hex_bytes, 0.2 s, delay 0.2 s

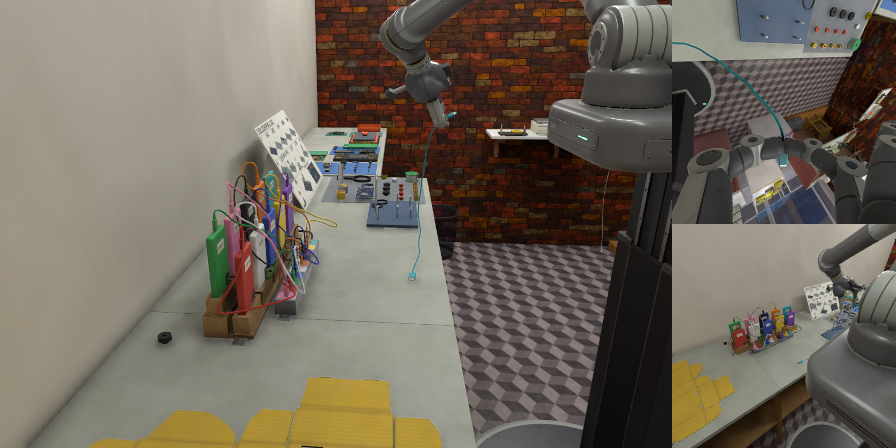R 277 216 1381, 45 78 44, 2 -50 86, 0, tips 0 -12 158, 30 123 159, 0 8 161, -30 121 161. Base. Camera 1338, 0 34 94, 100 1 0

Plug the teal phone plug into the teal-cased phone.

86B7E78428348DEB3AFFF800800800800800800800800800800800800800800800
